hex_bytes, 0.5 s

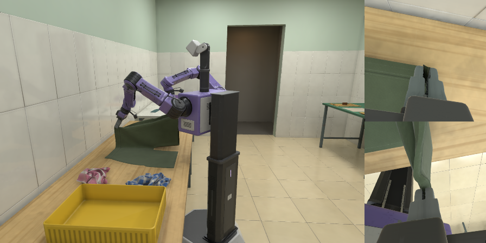R -52 330 1646, 27 96 -1, 7 0 100, 3. L -485 443 1667, -50 86 4, 7 0 100, 8. Base. Camera 616, 0 24 97, 100 1 0

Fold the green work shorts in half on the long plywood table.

8046C07FF800800800F4180D74C7F9800800800EF1800800800
